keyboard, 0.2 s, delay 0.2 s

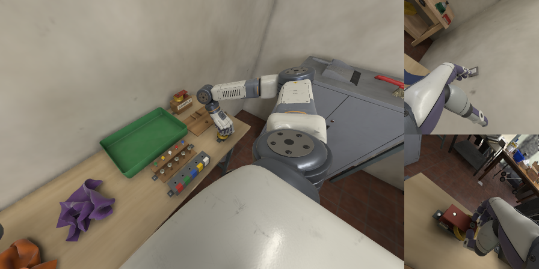R 109 540 459, 0 100 0, 79 0 -61, 10, tips 17 29 106, 18 65 108, 7 43 74, -10 40 66, -21 39 60. L -633 2 -145, -85 -9 52, 52 -29 80, 96, tips 15 12 123, 21 -106 124, 4 -106 125, -13 -107 122, -28 -104 102. Base. Head -47 51. Camera 594, 0 77 63, 100 0 0

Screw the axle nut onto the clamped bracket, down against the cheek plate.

R> x8 index 1 -2 0
